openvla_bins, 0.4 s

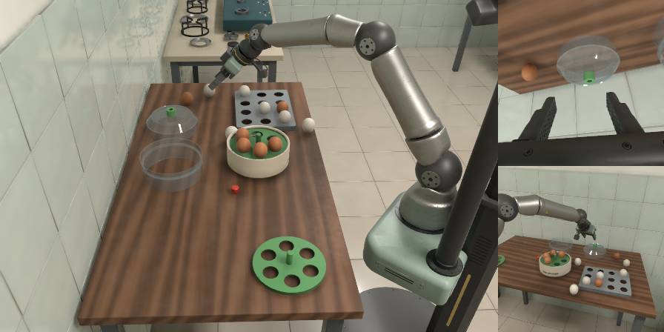R -109 -280 1507, -66 49 57, -24 58 -78, 62. Base. Camera 872, 0 -80 -60

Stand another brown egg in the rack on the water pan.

89 98 191 141 128 179 145 128 128 128
